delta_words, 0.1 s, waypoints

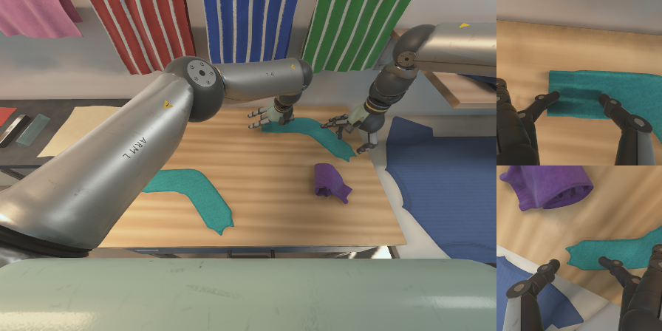R 346 497 408, 1 100 0, -63 1 78, 60, tips 0 -40 145, 23 103 129, 0 38 147, -23 102 129. L 109 559 565, -3 92 40, 100 2 3, 60, tips 0 40 145, 23 -103 129, 0 -38 146, -23 -101 130. Base. Head 0 57. Camera 1386, 0 84 54, 100 0 0

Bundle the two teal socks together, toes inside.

R right 0 ccw 1 open 1t500500500i500501500m500500500 L left 1 down 4 tipright 1t500500500m500500500r500499499 B500500500 E500499
